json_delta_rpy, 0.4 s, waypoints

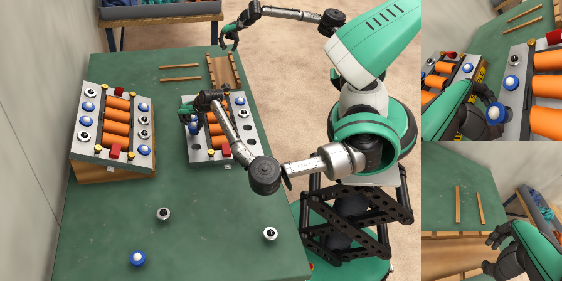R 583 -442 139, 0 0 -100, 96 -27 0, 27, tips 14 25 124, 24 68 126, 6 67 126, -10 40 65, -21 39 59. L 629 27 77, 0 0 -100, -87 50 -1, 39, tips 16 -19 124, 24 -73 125, 6 -73 125, -10 -43 56, -22 -42 51. Base. Camera 319 1083 1061, 16 -70 -70, -98 -22 0

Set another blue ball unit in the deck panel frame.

{"right": {"position": {"x": -0.4, "y": 0.7, "z": 0.8}, "thumb": {"thumb_x": -0.1, "thumb_y": 0.0, "thumb_z": 0.1}, "index": {"index_x": 0.2, "index_y": 0.0, "index_z": 0.0}, "middle": {"middle_x": 0.0, "middle_y": -0.1, "middle_z": 0.0}, "ring": {"ring_x": 0.0, "ring_y": 0.0, "ring_z": 0.1}, "little": {"little_x": 0.2, "little_y": -0.1, "little_z": -0.6}}, "left": {"position": {"x": 0.2, "y": -7.0, "z": -1.5}, "rotation": {"roll": -0.1, "pitch": -0.1, "yaw": 0.1}, "grip": 0.25, "thumb": {"thumb_x": 1.0, "thumb_y": -15.0, "thumb_z": -3.0}, "index": {"index_x": -1.0, "index_y": 8.1, "index_z": -1.0}, "middle": {"middle_x": 0.3, "middle_y": 7.1, "middle_z": -1.9}, "ring": {"ring_x": -0.2, "ring_y": 0.6, "ring_z": -0.1}, "little": {"little_x": 0.4, "little_y": 0.0, "little_z": -0.1}}}
